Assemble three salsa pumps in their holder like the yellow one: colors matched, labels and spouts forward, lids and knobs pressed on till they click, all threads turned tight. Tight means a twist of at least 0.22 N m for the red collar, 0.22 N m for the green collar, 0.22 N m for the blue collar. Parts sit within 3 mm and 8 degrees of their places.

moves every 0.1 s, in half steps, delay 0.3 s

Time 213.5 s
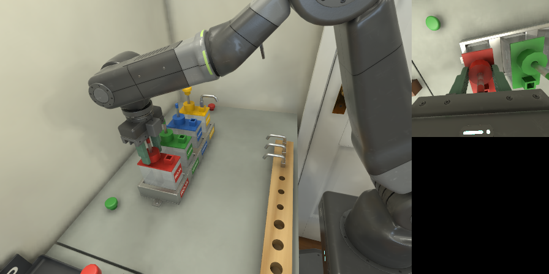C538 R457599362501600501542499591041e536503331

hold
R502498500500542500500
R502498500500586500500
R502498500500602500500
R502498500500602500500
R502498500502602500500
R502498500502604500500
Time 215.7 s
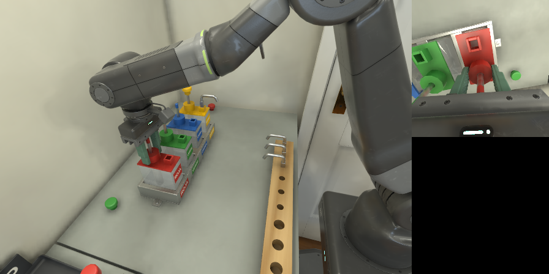C538 R457599362500600499433500426041e536503331

R504498501502564498500
R502498500502546500500
R502498500502534500500
R502498500502530498500
R502498500500528498500
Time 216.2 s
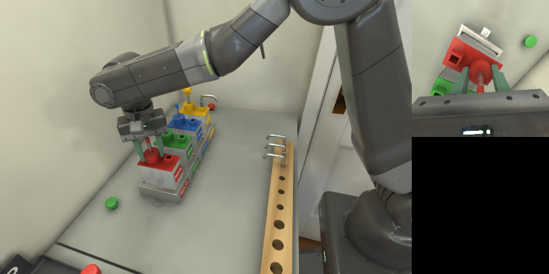C538 R457599362500600500402500480041e536503331

R504498501500528500500
R504498501500528500500
R504498501500528498500
R504498501500528498500
R504498501500530498500
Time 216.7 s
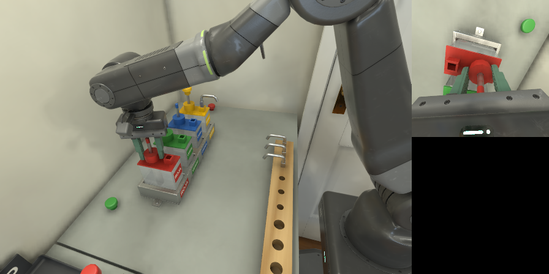C538 R457599362499600500400499503041e537503331

R502498500500500500500
hold
hold
hold
hold
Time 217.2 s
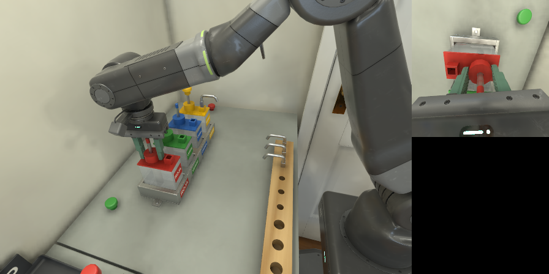C538 R457599362500600500401500513041e536503331

R502498500500500500500
R502498500500512500500
R502498500500524500500
R502498498500518500500
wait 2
R502498500500498502500
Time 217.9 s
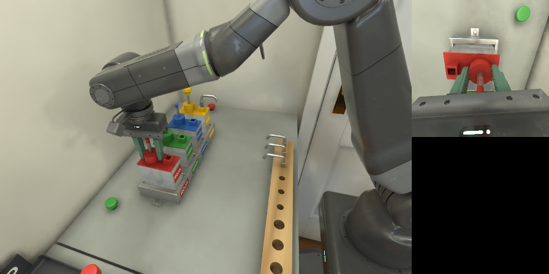C538 R457599362500600500402500522041e536503331

R500498500500494502510
R500498500500492500500
hold
hold
hold
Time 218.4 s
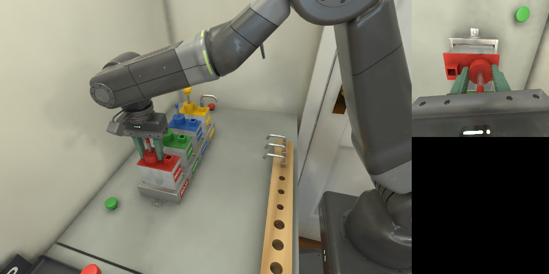C538 R457599362500600500402500519041e536503331

hold
hold
hold
hold
hold
R502478498
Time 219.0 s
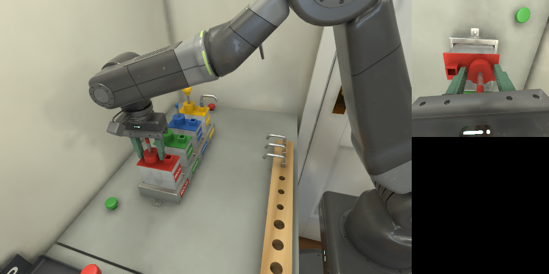C538 R457599362500600500402500518051e536503331

R502454498
R498426498
R493412495500498500500
R481420491500492500500
R472442485500488500500
R458472476500486500500
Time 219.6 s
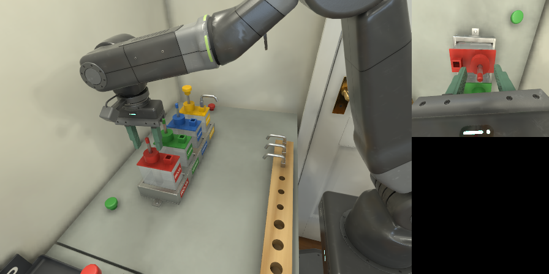C538 R456585361500600500402500518051e540501330

R450496473500482500500
R452530473500482500500
R456558476500484500500
R456574476500484502500
R454582475500482502500
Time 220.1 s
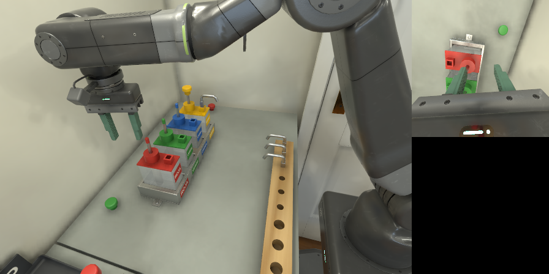C538 R443582355500600500400500502051e532506328

R454586473500482500500
R454586475500482500500
R456584476500484502500
R461582479500486502500
R474568485500490500500
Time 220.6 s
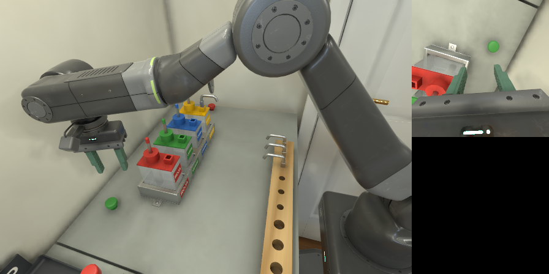C538 R431602349500600500401500488051e518518326

R487546494500494502500
R498522498
hold
R502498500500500500500
hold
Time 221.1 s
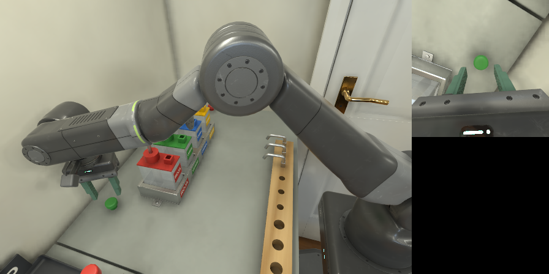C538 R425618346499600500402499480051e510527325

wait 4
R504498503
hold
hold
hold
R500522498
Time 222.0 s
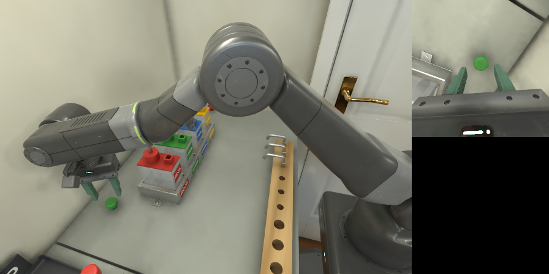C538 R425618346499600500402499480051e510528325

R500542498
R500548498500500498500
R500534500
R502518500
hold
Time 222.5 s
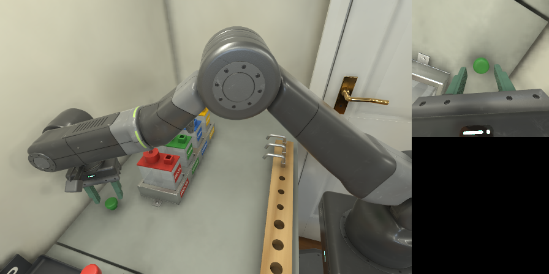C538 R425625346500600500402500480051e508531325

hold
R502498500500500500467
hold
hold
hold
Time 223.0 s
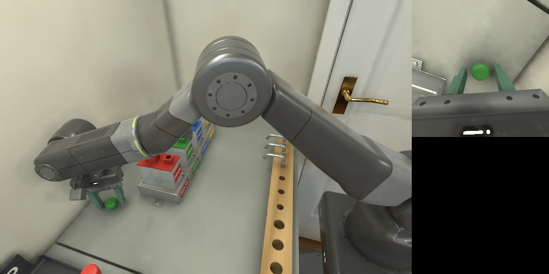C538 R425628346500600500402500480051e507532325

hold
hold
R502494500
R502476500
R502452500
R506424503500498502500
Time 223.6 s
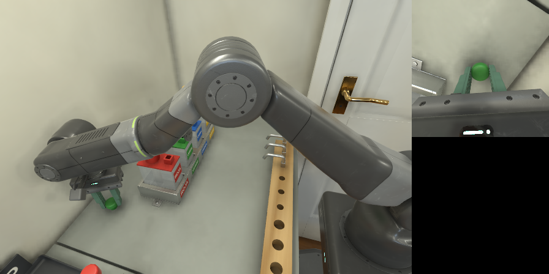C538 R425628345500600500402500480031e507532325

R511406508500496500500
R523400520500490500500
R536408535500482500500
R550418550500476500500
R559428557500474498500
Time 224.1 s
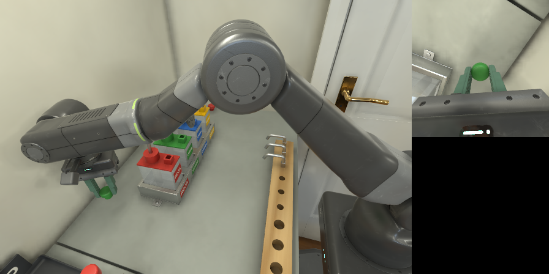C538 R426610347500600500403500477031e513523325

R562434560500472500500
R562436560500470500500
R564436560500470500500
R564438562500470498500
R566440563500470498500
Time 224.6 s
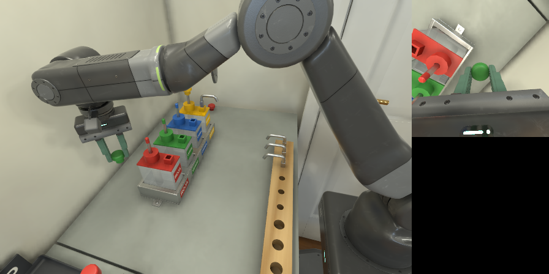C538 R440590360499600500411499455031e527510331

R566446563500470500500
R562452560500470500500
R555462553502474500500
R538490535502482498500
R521514518500490498500
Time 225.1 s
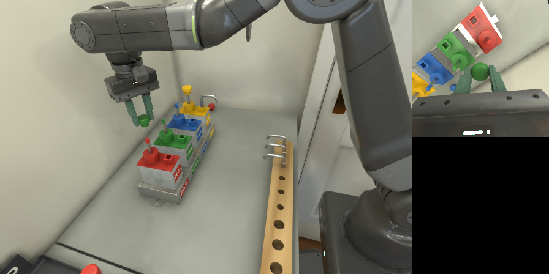C538 R457575377499600500427499432031e541501337

R507518507
hold
hold
hold
hold
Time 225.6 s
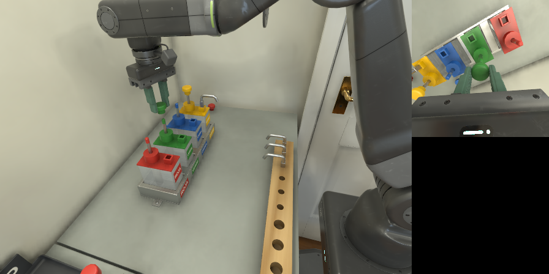C538 R464574384500600500435500424031e543500339

hold
R501500496
hold
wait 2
R502516498
R502532498
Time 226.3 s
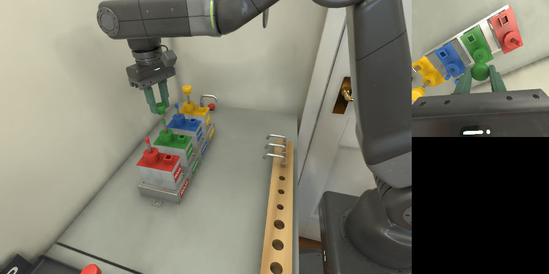C538 R464574384500600500435500424031e543500339

R502534498502500500500
R502528498
R502524498
R502522498
R502520498
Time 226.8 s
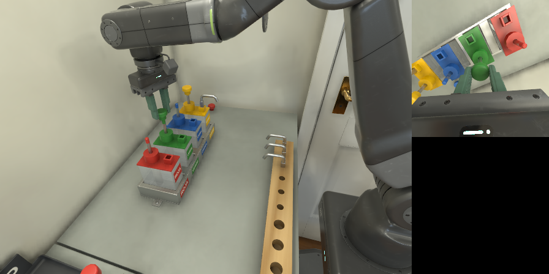C538 R464580383500600501435501424031e542501339

hold
R502520500
hold
R502522500
R502524500
R502526500
R502528500
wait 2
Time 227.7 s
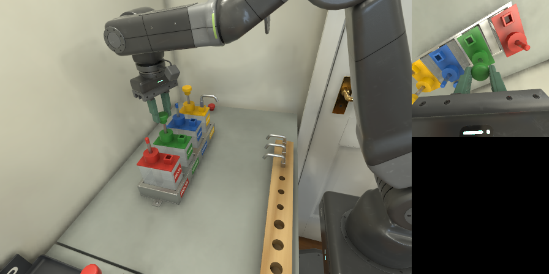C538 R464582383499600501435500424031e542501339

R502532498498500498500
R502536498
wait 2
R500518500
R502504500498500498515
R502500498
hold
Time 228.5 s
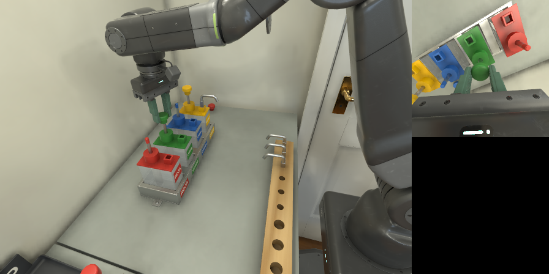C538 R464582383499600501435500424031e542501339

hold
hold
hold
hold
hold
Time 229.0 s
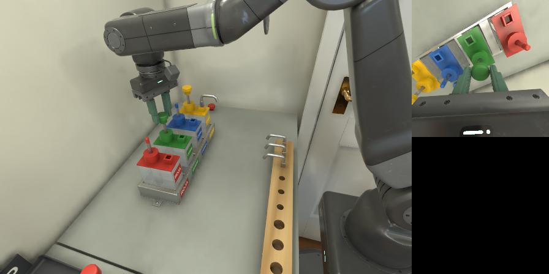C538 R464582383500600501435500424046e542501339

hold
R502476500
R502454502500500500506
R498442512
R495446528
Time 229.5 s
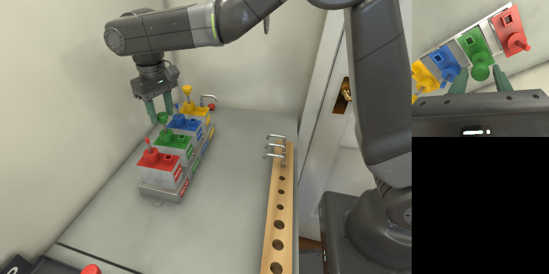C538 R464581383500600501435500424046e543500339

R489480549
R486520567
R484552574
R484564576500500500500
R485568572
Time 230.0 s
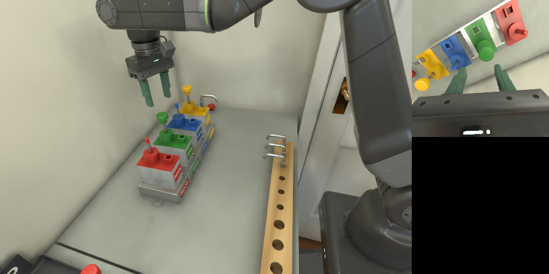C538 R461575395500600500435500424052e539504344

R485572570
R485572570
R485572570
R486572569
R486572569
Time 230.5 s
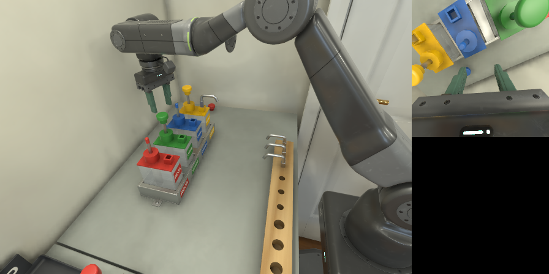C538 R457592413500600500435500424052e529517357

R486574565
R487572559
R491560539500500500500
R496544520
R499522504
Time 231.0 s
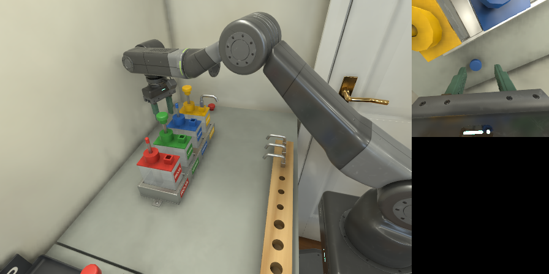C538 R453614433500600500435500424052e520535369

hold
R502498498
hold
R500502498
R500520498
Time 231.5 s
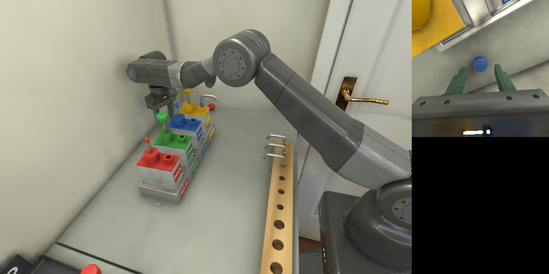C538 R452618434500600500435500424052e518539372

R500540498502502500500
R502544498
R502534498
R502518498
hold
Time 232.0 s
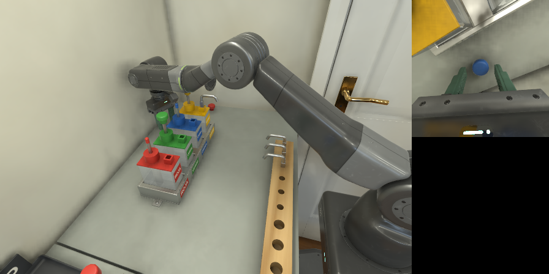C538 R452626435500600500435501424052e517541372

hold
hold
hold
R500498498500500500466
hold
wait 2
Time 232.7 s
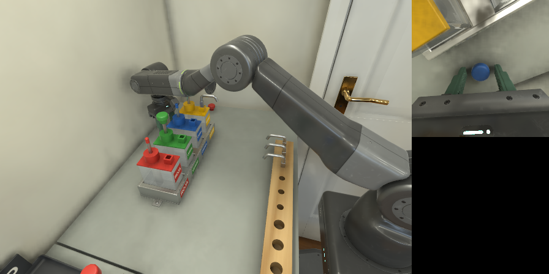C538 R452628435500600501435500424052e516542373

hold
hold
R502494498
R502478498
R503454496
R503428494500498500500
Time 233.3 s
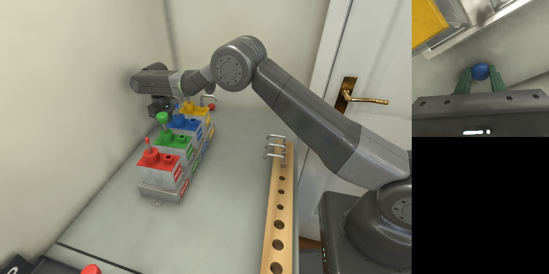C538 R452627435500600500435500424031e516542373

R506408491500496500500
R514402480500492500500
R522402467500488500500
R531410455500484500500
R534416447500482500500
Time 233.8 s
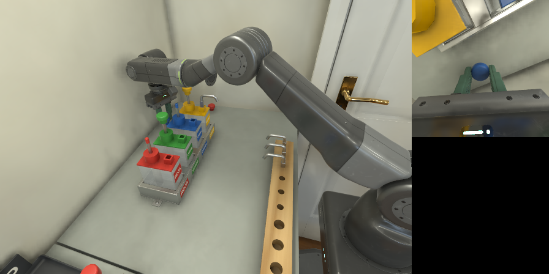C538 R453609433500600501437500422031e520534370

R537418444500480500500
R537418444500478500500
R539420444498478500500
R539424444498478500500
R539434444500478498500
